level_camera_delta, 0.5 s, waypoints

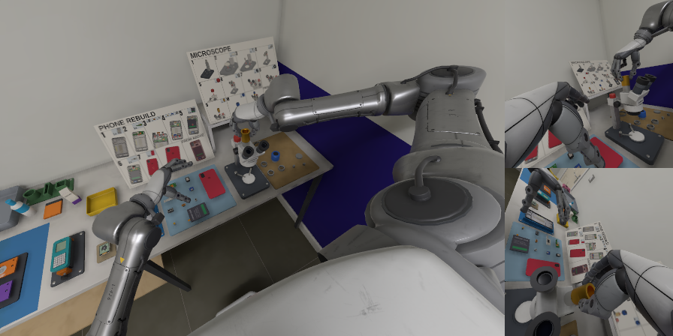R -28 456 548, -3 96 28, -98 -8 19, 26, tips 15 27 134, 25 68 136, 7 71 135, -12 47 60. L -216 519 372, 48 73 48, 9 50 -86, 104, tips 9 10 133, 25 -112 135, 7 -113 135, -11 -113 131. Base. Head -29 50. Camera 742, 0 77 64, 100 0 0

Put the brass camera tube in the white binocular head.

R500503500500500500501t500499500i500501500m500501500r500499500 L500500500 B500500500 E501500
